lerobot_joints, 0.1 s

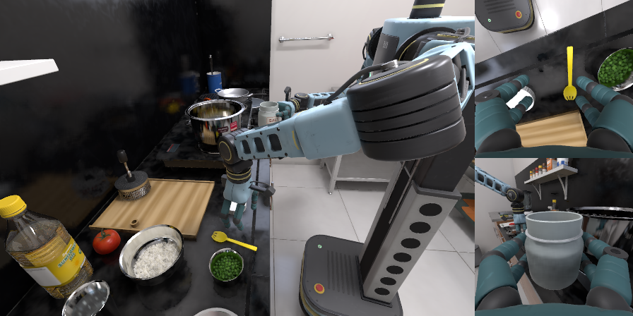R joints -7 37 -22 117 115 -30 6, 439 -45 208, 47 88 0, 88 -47 0, 71, tips 19 -43 130, 19 45 132, -19 45 131, -19 -43 131. L joints 97 68 -124 102 -94 62 115, 436 357 78, 0 0 -100, 16 99 0, 66, tips 19 39 125, 19 -43 129, -19 -42 127, -19 44 129. Torso joints 795. Base. Camera 291 756 535, 29 -79 -54, -95 -31 -5
{"right_j1.pos": -7.0, "right_j2.pos": 37.0, "right_j3.pos": -22.0, "right_j4.pos": 116.7, "right_j5.pos": 114.9, "right_j6.pos": -29.5, "right_j7.pos": 6.4, "right_grip.pos": 64, "right_thumb_x.pos": 19.2, "right_thumb_y.pos": -42.6, "right_thumb_z.pos": 130.4, "right_index_x.pos": 18.6, "right_index_y.pos": 44.5, "right_index_z.pos": 131.6, "right_middle_x.pos": -18.6, "right_middle_y.pos": 44.7, "right_middle_z.pos": 131.5, "right_ring_x.pos": -18.6, "right_ring_y.pos": -43.4, "right_ring_z.pos": 131.2, "left_j1.pos": 96.7, "left_j2.pos": 68.3, "left_j3.pos": -124.0, "left_j4.pos": 102.0, "left_j5.pos": -93.5, "left_j6.pos": 62.0, "left_j7.pos": 114.7, "left_grip.pos": 59, "left_thumb_x.pos": 18.8, "left_thumb_y.pos": 39.1, "left_thumb_z.pos": 124.5, "left_index_x.pos": 18.6, "left_index_y.pos": -43.1, "left_index_z.pos": 128.6, "left_middle_x.pos": -18.6, "left_middle_y.pos": -41.9, "left_middle_z.pos": 127.2, "left_ring_x.pos": -18.6, "left_ring_y.pos": 44.0, "left_ring_z.pos": 129.3, "t1.pos": 795.3, "forward.pos": 0.0, "left.pos": 0.0, "turn_left.pos": 0.0}

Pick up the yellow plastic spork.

{"right_j1.pos": -6.9, "right_j2.pos": 37.0, "right_j3.pos": -22.0, "right_j4.pos": 116.7, "right_j5.pos": 114.9, "right_j6.pos": -29.5, "right_j7.pos": 6.5, "right_grip.pos": 51, "right_thumb_x.pos": 18.9, "right_thumb_y.pos": -11.3, "right_thumb_z.pos": 123.8, "right_index_x.pos": 18.6, "right_index_y.pos": -2.7, "right_index_z.pos": 117.7, "right_middle_x.pos": -18.6, "right_middle_y.pos": -2.4, "right_middle_z.pos": 117.5, "right_ring_x.pos": -18.6, "right_ring_y.pos": 2.4, "right_ring_z.pos": 118.2, "left_j1.pos": 97.8, "left_j2.pos": 74.8, "left_j3.pos": -124.2, "left_j4.pos": 103.2, "left_j5.pos": -94.2, "left_j6.pos": 63.8, "left_j7.pos": 113.7, "left_grip.pos": 35, "left_thumb_x.pos": 18.9, "left_thumb_y.pos": 27.1, "left_thumb_z.pos": 110.5, "left_index_x.pos": 18.6, "left_index_y.pos": -28.1, "left_index_z.pos": 111.6, "left_middle_x.pos": -18.6, "left_middle_y.pos": -27.9, "left_middle_z.pos": 111.2, "left_ring_x.pos": -18.6, "left_ring_y.pos": 28.0, "left_ring_z.pos": 112.3, "t1.pos": 795.4, "forward.pos": 0.1, "left.pos": -0.2, "turn_left.pos": 0.0}
